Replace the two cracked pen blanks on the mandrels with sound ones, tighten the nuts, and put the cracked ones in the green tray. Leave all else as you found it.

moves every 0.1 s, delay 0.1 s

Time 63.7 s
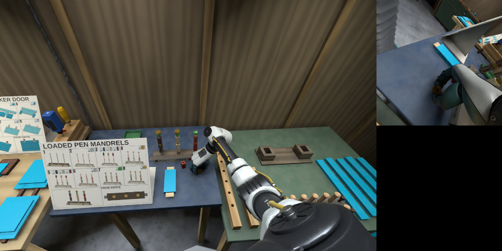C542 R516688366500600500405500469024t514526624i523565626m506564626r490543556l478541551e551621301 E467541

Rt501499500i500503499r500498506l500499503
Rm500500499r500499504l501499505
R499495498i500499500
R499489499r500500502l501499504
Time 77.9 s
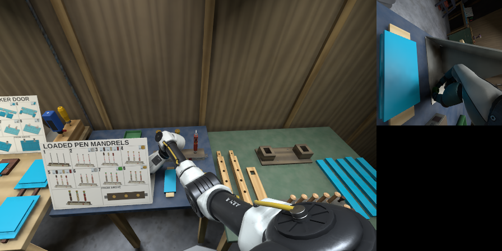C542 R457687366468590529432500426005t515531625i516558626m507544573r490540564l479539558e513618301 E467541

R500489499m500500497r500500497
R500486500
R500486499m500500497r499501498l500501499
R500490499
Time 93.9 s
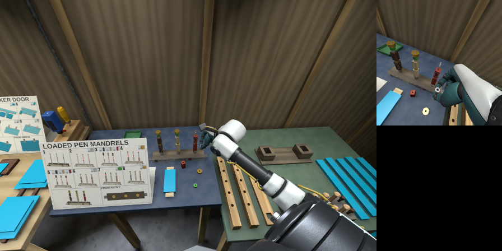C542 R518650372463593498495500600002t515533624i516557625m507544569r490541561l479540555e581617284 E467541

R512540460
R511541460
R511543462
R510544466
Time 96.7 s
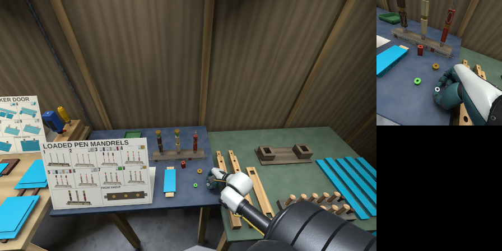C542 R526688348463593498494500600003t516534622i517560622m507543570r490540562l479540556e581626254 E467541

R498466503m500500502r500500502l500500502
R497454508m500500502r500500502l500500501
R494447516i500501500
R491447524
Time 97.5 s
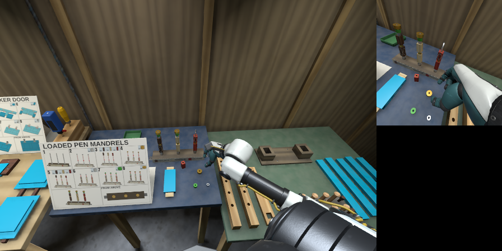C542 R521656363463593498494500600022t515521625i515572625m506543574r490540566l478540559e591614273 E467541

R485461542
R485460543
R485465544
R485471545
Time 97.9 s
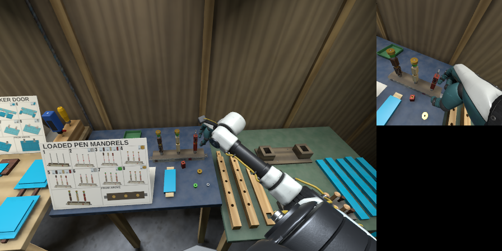C542 R515639382463593498494500600022t515521625i515572625m506543574r490540566l478540559e575617292 E467541

R487488536
R492510519
R497527505
R500532499
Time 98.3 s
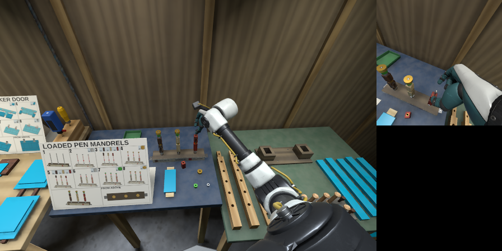C542 R512641392463593497494501600022t515521625i515572625m506543574r490540566l478540559e563619297 E467541

R501529498
R500524498
R499515498
R499506499
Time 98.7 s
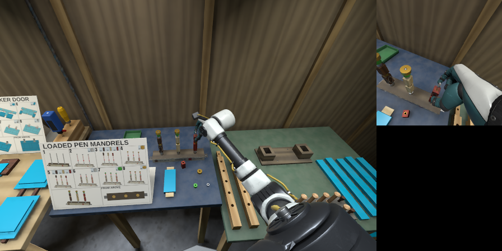C542 R512651392463593497494500600022t515521625i515572625m506543574r490540566l478540559e560622295 E467541

hold
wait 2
Rt500506500i500495500
hold
Rt500505500i500495500
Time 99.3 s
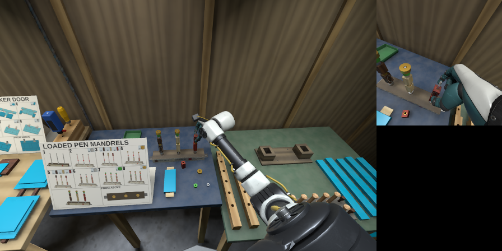C542 R512652392463593498494500600020t515523625i515572625m506543574r490540566l478540559e560623294 E467541

Rt500505500i500495500
Rt500504500i500495500
Rt500504500i500495500
Rt500504500i500495500
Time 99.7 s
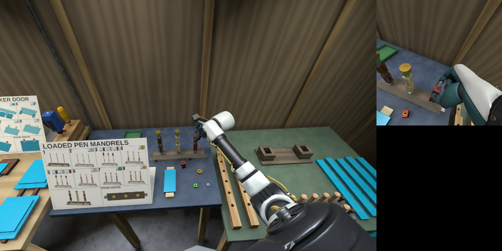C542 R512652392463593498494500600009t515530625i515565626m506543574r490540566l478540559e560623294 E467541

Rt500502500i501494500
Rt500502499i500497499
Rt500507498i500494498m500500499r500500499
Rt501512496i501491496m500500497r500500497l501500497
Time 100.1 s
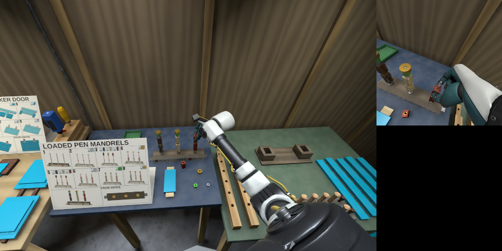C542 R512652392463593498494500600007t515530625i516561626m506543574r490540566l478540559e560623294 E467541

hold
Rt501511497i502490497m500500497r500500497
Rm500500497r500500497l500500498
Rm500500497l500500498
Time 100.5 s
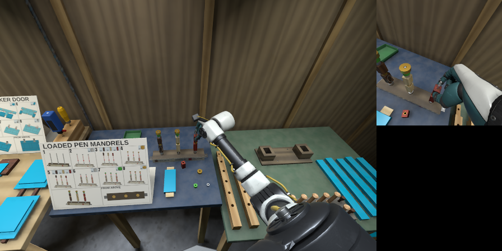C542 R512652392463593498494500600005t515532624i516561625m506543571r490540563l479540556e560623294 E467541

Rm500500497r500500497l500501498
hold
R499496499i501490497m500500497r500501497l500501498
R499488499
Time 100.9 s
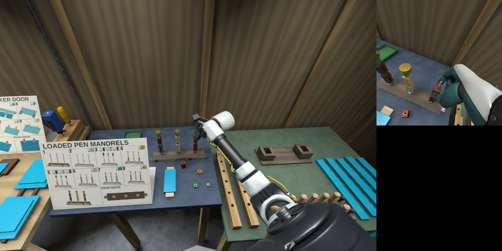C542 R512652392463593498494500600005t515532624i516561625m506544567r490540559l478541553e560623294 E467541

R499478499m500500497r500501498l500501498
R500471499
R500468499
R500466499m500501499r500501499l500500499
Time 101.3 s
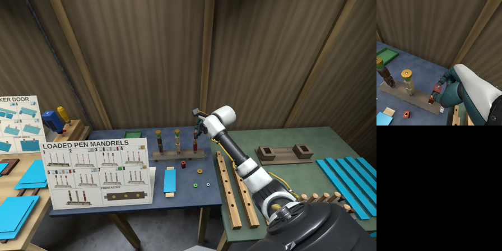C542 R512644392463593498495500600005t515532624i516561625m506544564r490541557l478542552e562621296 E467541

R500467499
R502467500
R506469503m500501499r499501499
R521481513
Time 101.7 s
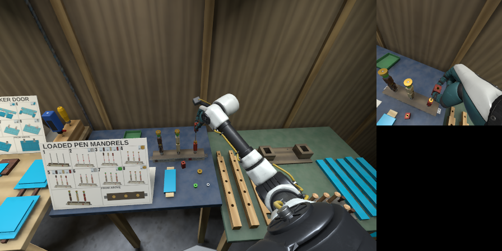C542 R513631392463593498495500600006t515532624i516561625m506545563r490542556l478542551e564617300 E467541

R534494522
R535503522
R526505516
R513504507
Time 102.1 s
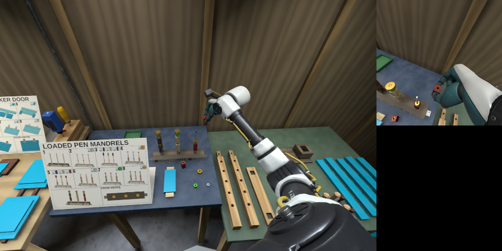C542 R524630400463593497494500600006t515532624i516561625m506545563r490543556l478542551e571609304 E467541

R504500502501500500500
hold
hold
hold
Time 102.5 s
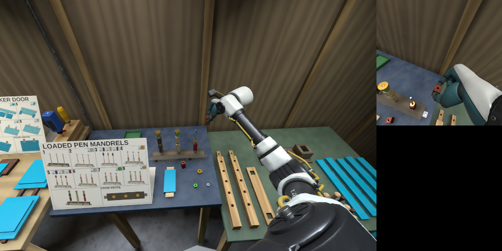C542 R527631401463593498494500600006t515532624i516561625m506545563r490543556l478542551e573608304 E467541

B502500503
B507501513
B515502528
B523504543
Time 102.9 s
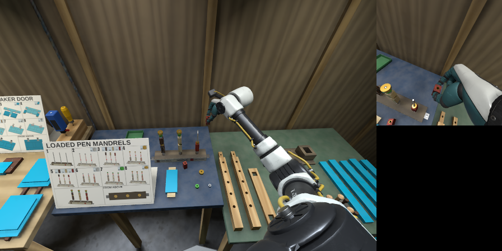C542 R526630402462593498494499600006t515532624i516561625m506545563r490543556l478542551e572608305 E467541

B530505556
B535506565
B539507572
B541508576
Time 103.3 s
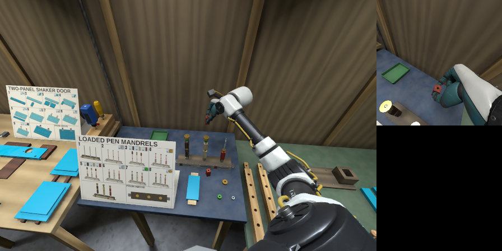C542 R526631401463593498494500600006t515532624i516561625m506545563r490543556l478542551e572608304 E467541

B541508577
B539508573
B535507566
B531506558
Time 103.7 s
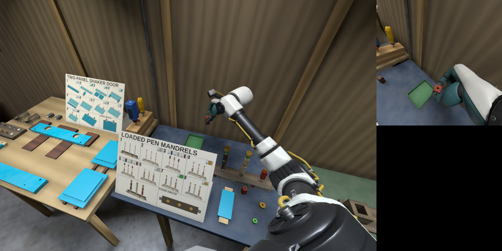C542 R526631401463593498494500600006t515532624i516561625m506545563r490543556l478542551e576608300 E467541

B524504545
B517503531
B508501516
hold
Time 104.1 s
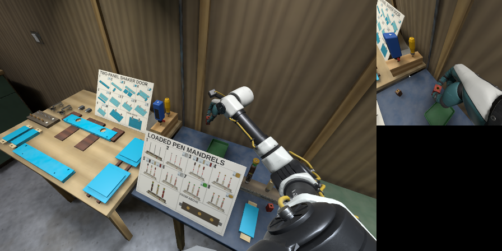C542 R527631400463593498494500600006t515532624i516561625m506545563r490543556l478542551e575607302 E467541

hold
hold
hold
Rt502510497r500501500
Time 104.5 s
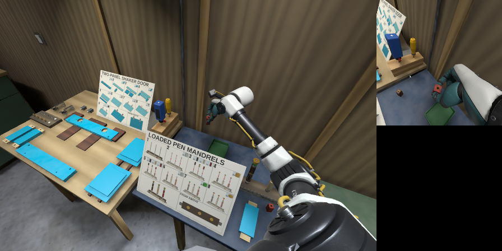C542 R527630402463593498494500600006t515532624i516561625m506545563r490543556l478542551e573607304 E467541

hold
hold
hold
hold
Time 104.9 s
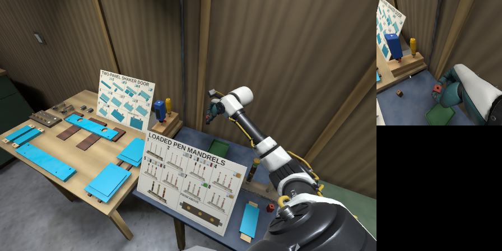C542 R527631401463593498494500600006t516532624i516561625m506545563r490543556l478542551e573608304 E467541

R500497498
R499497499e502502502
R499497499e503505503
Re504508505
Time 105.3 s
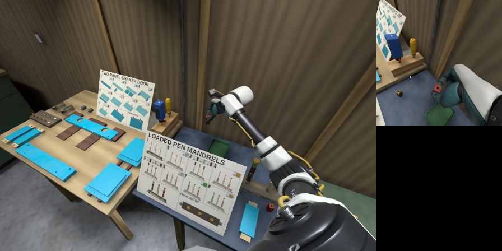C542 R526629402463593498494500600006t516532624i516561625m506545562r490543556l478542551e573607304 E467541

Re505509505
Re505510506
Re505511507
Re505510507
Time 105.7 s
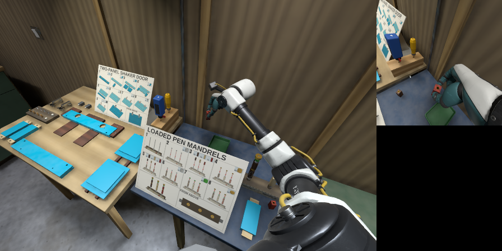C542 R527622401463593498494500600006t516532624i516561625m506545563r490543556l478542551e575604305 E467541

Re504509506
R499497499e503507505
R500498499e503505503
hold
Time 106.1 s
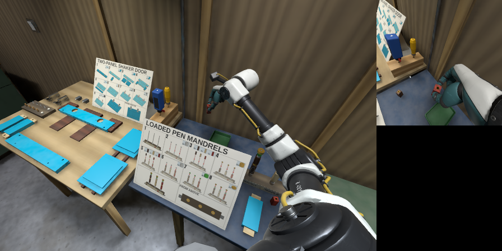C543 R528614400463593498494500600006t516532624i516561625m506545562r490543556l478542551e577600307 E467541

hold
hold
hold
hold
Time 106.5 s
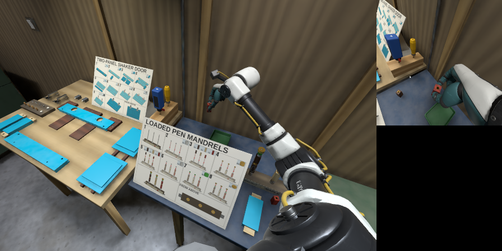C543 R528614400463593498494500600006t516532624i516561625m506545562r490543556l478542551e577600307 E467541

hold
E498500
E483499
E454498
E419496
E389495
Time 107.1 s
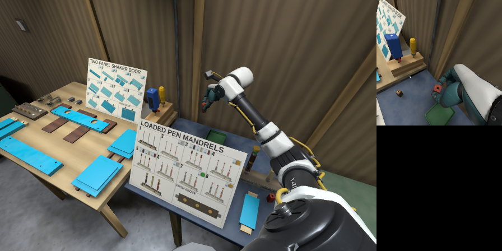C543 R511614402463593495485500599006t516532624i516561625m506545563r490543556l478542551e569600314 E461541

E372494
E371493
E387494
E418496
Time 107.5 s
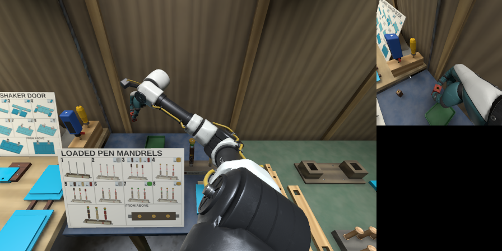C541 R422615383470593477438500579006t516532624i516561625m506545562r490543556l478542551e515601335 E432540

hold
hold
Rt500510498
hold
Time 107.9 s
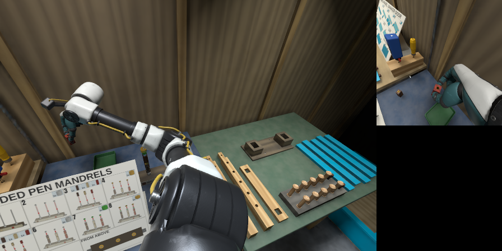C540 R389615363476593471423500564006t516532624i516561625m506545562r490543556l478542551e491602336 E420539

hold
hold
hold
R505510502500497500500
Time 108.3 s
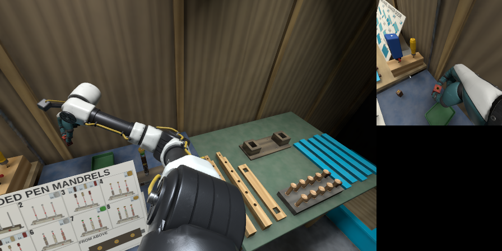C540 R388615362476593471422500563006t515532625i516561625m506545562r490543556l478542551e490602336 E419539

R509523506500494500500
R515538512500491500500
R518546515500490500500
R520550516500489500500
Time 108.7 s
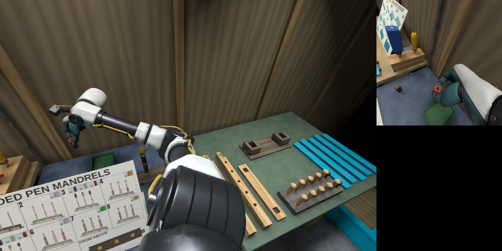C540 R391624364478593469418500557006t515532625i516561625m506545562r490543556l478542551e495601337 E419539

R520552516500488500500
R519551516500488500500
R519550515500488500500
R516542512500490500500
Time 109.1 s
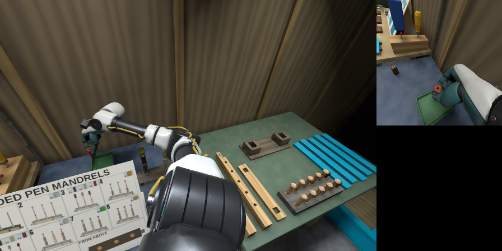C540 R400648372485593465409500542006t515532625i516561625m506545562r490543556l478542551e498603336 E419539

R513531509501492500500
R507517504
hold
hold
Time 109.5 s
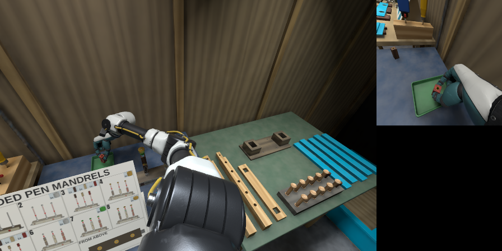C540 R405659375488593464406500533006t515532625i516561625m506545562r490543556l478542551e496604334 E419539

R501497498500500500500
R501498498
hold
R500503499
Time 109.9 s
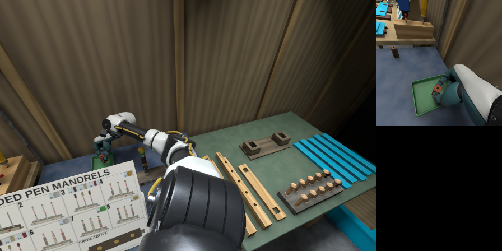C540 R405659375488593464406500533006t515532625i516561625m506545562r490543556l478542551e495604335 E419539

R501511499
R501517499
R501517499
R500511499
